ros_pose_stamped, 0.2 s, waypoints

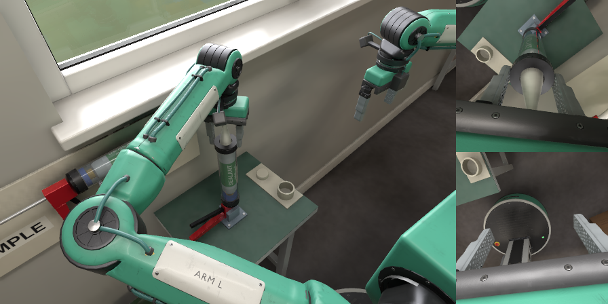R 431 -211 341, 0 1 -100, 0 -100 -1, 110. L 568 168 332, 1 -1 -100, 72 70 0, 58. Base. Camera 98 443 844, 60 -36 -71, -55 -83 -5
right_pose: {position: {x: 0.4311, y: -0.2114, z: 0.3412}, orientation: {x: -1.000, y: 0.000, z: -0.001, w: 0.004}}
right_gripper: {position: 0.1100}
left_pose: {position: {x: 0.5684, y: 0.1683, z: 0.3322}, orientation: {x: 0.389, y: 0.921, z: -0.002, w: 0.004}}
left_gripper: {position: 0.0576}
base: {forward: 0.0000, left: 0.0000, turn_left: 0.000}

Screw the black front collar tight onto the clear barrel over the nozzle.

right_pose: {position: {x: 0.4313, y: -0.2109, z: 0.3411}, orientation: {x: -1.000, y: 0.000, z: -0.001, w: 0.003}}
left_pose: {position: {x: 0.5674, y: 0.1685, z: 0.3294}, orientation: {x: 0.389, y: 0.921, z: -0.002, w: 0.003}}
left_gripper: {position: 0.0716}
base: {forward: 0.0001, left: 0.0000, turn_left: 0.000}
